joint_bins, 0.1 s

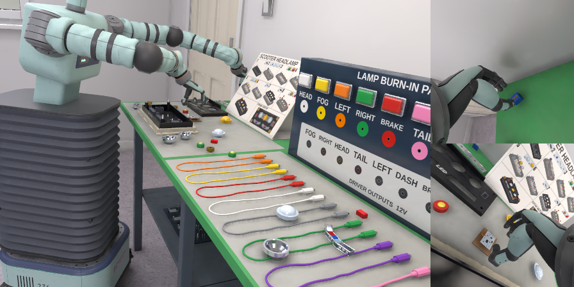R joints 93 19 -80 94 69 -87 103, 489 125 53, 0 0 -100, 91 41 0, 28, tips 13 11 90, 13 67 91, 5 37 63. L joints 81 67 -81 53 83 -71 94, 659 537 57, 0 1 -100, -54 -84 0, 30, tips 13 -18 105, 18 -60 105, 4 -60 106. Torso joints 177. Base. Camera 729 -1285 381, -10 94 -31, 99 13 7

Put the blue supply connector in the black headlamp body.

126 126 126 125 124 129 128 88 128 128 128 128 128 128 128 128 128 130 127 121 127 130 133 129 93 128 128 128 128 128 128 128 128 128 128 128 128 128
